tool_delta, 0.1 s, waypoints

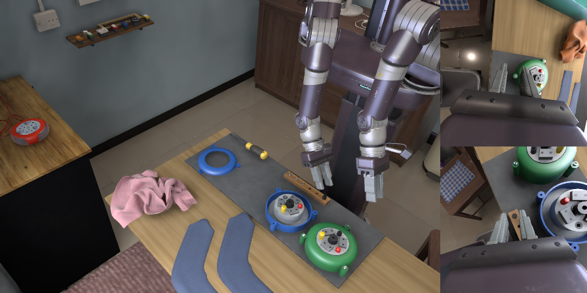R 347 894 812, 28 79 -55, -89 0 -46, 26. L 451 808 688, 11 85 -51, -75 -26 -61, 29. Base. Camera 976, 0 67 75, 100 0 0

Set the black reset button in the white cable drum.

R499498502500500500500 L500500500 B501500500
